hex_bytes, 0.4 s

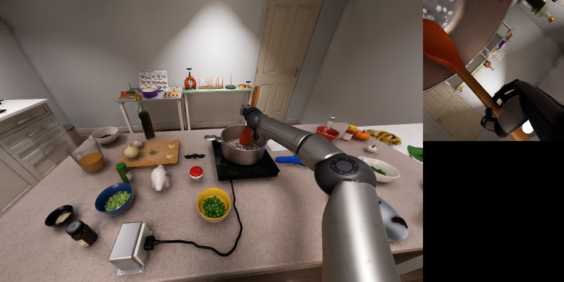R 204 285 658, 65 18 74, -75 0 66, 7, tips 15 25 90, 15 52 91, 5 38 53, -8 37 47. Base. Head -6 35. Camera 1464, 0 58 81, 100 0 0

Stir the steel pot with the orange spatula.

84E94F648800800800FFF800800800800800800800800800800800800800800800800800
